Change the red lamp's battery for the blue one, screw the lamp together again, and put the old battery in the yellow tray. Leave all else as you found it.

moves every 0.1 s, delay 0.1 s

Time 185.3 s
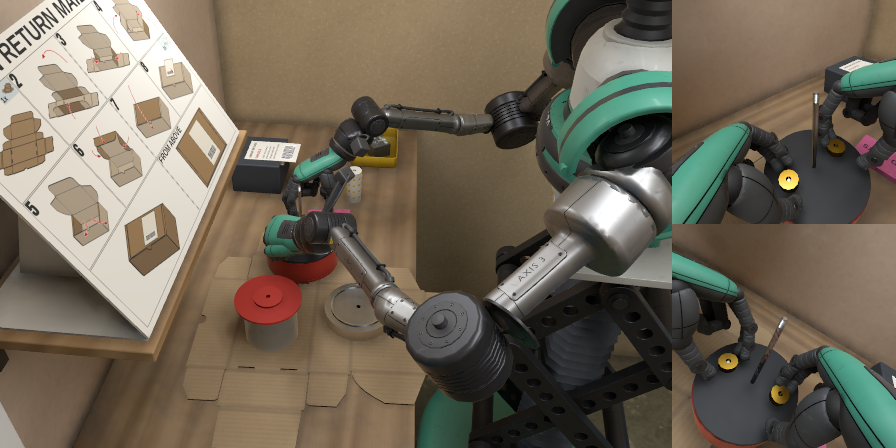C539 R487692494498597478400499503035t515523624i525575626m506572626r490541566l478540559e589664534 L483694469517587547592503461033t515477625i524430626m507428626r490460566l478461560e532636361

R483500474 Lm498486504
R501500470m500501501
R518501480m500501501
R523502504t502504499m500501500
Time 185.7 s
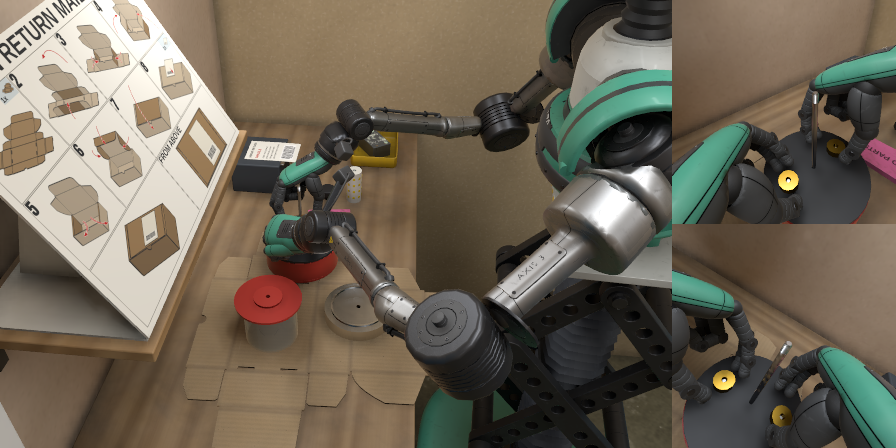C539 R482692488499597478400500503035t514520625i524570626m506570625r490541566l478540559e583664530 L482694469516587547592503462033t515477625i524430626m506429626r490460566l478461560e531636361

R514502530t500501500
R495501535
R477502521m499491498 Lm498487504
R474501496i498494499
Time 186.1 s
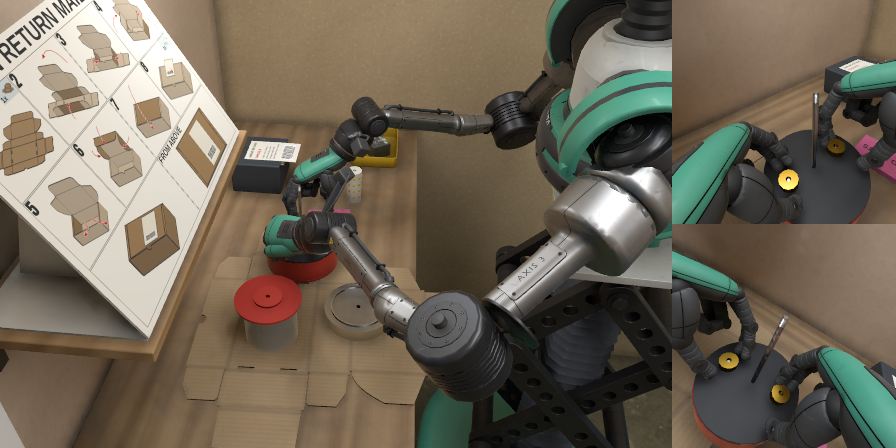C539 R487692494498597478400499503036t515523625i525576626m506573626r490541566l478540559e589664534 L483694469517587547592503461033t515477625i524430626m506428626r490460566l478461560e531636361

R483500473m500499500 Lm498487504
R501501470 Lm498487504
R519501479 Lm498487504
R523502504t503504499 Lm498488504
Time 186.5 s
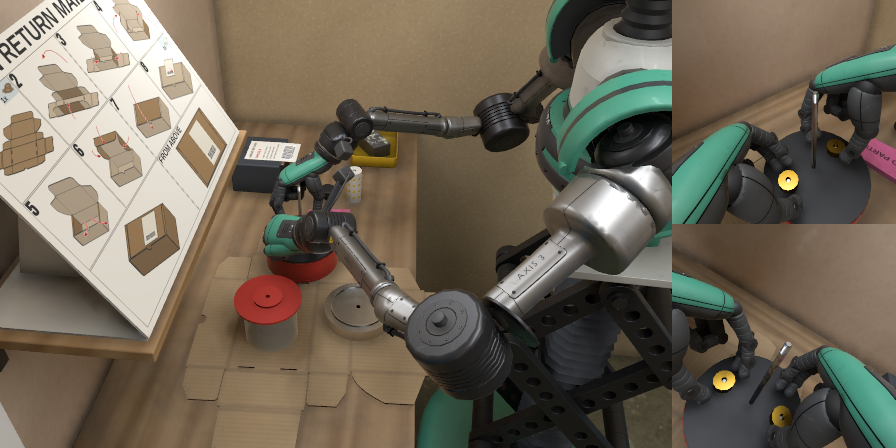C539 R482692488499597478400500503035t513520625i523570625m506570625r490541566l478540559e583664529 L482694469517587547592503461033t515477625i524430626m506429625r490460566l478461560e531636361

R513501530
R494501535
R478502521t500499500m498491498 Lm498489504
R475502496m500497499
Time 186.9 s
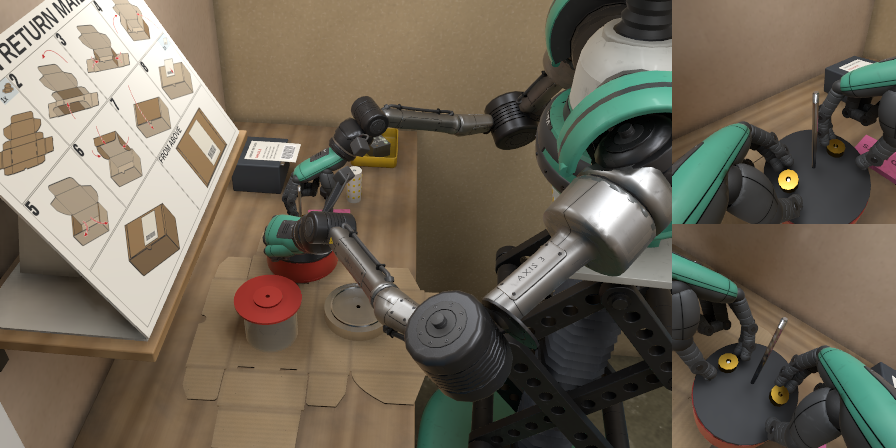C539 R487692494498597478400499503035t516524624i524575626m507573626r490541566l478540559e589664534 L483694469517587547592503461033t515477625i524430626m506428625r490460566l478461560e531636361

R483500474
R501501470m500501500
R519501479t505506500e512505499 Lm498489504
R523502504
